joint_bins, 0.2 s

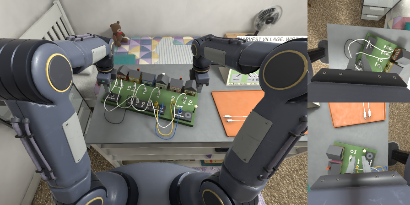R joints -23 29 -18 90 -23 68 -73, 482 -216 195, -1 -18 -98, -100 1 0, 18. L joints -38 33 -41 90 -10 65 -84, 484 222 196, 1 17 -98, 100 0 1, 18. Torso joints 539. Base. Head 0 54. Camera 36 1 697, 58 0 -81, 0 -100 0

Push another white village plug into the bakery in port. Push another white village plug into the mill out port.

128 128 128 128 128 128 128 42 128 128 128 128 128 128 128 42 128 126 118 128 128 128
